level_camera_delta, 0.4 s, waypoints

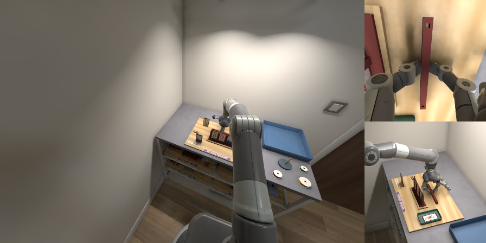R 333 746 705, 2 100 4, 43 -5 90, 7, tips 0 -17 175, 30 117 164, 0 14 178, -30 116 163. Camera 783, 0 67 74, 100 0 0

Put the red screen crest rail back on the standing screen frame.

R500477500500500500493t500522489i500487509m500466481r500487508
